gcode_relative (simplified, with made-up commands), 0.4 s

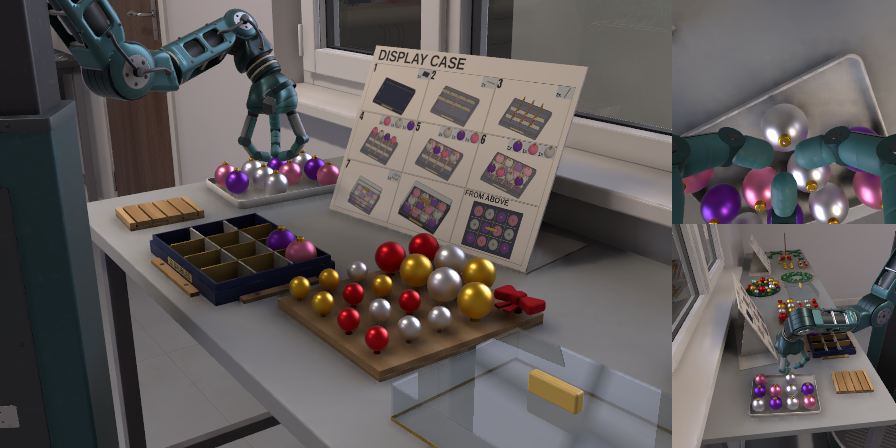R 370 -346 74, -1 0 -100, 51 86 0, 18, tips 0 -17 136, 15 9 136, -15 9 136. Base. Camera -1078 -404 449, 94 -3 -33, -4 -100 -3

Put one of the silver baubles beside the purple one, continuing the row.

G91 G1 X-0.2 Y0.1 Z-13.7 A0.0 B0.0 C0.0 S18.6
